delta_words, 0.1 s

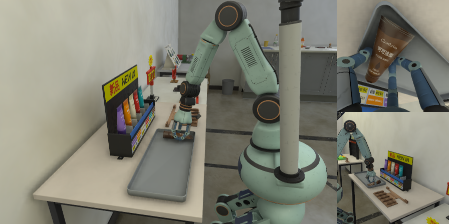R 47 542 952, -20 98 -8, -5 -9 -99, 32, tips 0 -58 147, 7 2 146, -7 2 146. Base. Camera 567, 0 39 92, 100 1 0

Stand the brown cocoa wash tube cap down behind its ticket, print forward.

R right 1 up 18 near 1 tipaway 0 close 15t500508500i495494496m505495497 B500500500
